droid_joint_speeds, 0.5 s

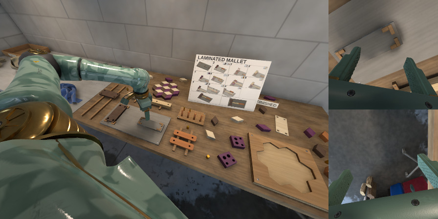R joints 109 84 -112 118 -123 98 -107, 368 -415 145, 0 0 -100, 93 36 0, 110. L joints 101 83 -115 117 107 -87 41, 362 413 91, -1 1 -100, 34 94 0, 74. Torso joints 357. Base. Camera 119 54 554, 52 46 -72, 67 -75 0

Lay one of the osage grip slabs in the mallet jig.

[0.00, 0.00, 0.00, 0.00, 0.00, 0.00, 0.00, 0.00, -0.09, -0.84, 0.15, -0.05, 0.07, -0.01, -0.37, 0.33, -0.001, 0.000, 0.000, 0.000]
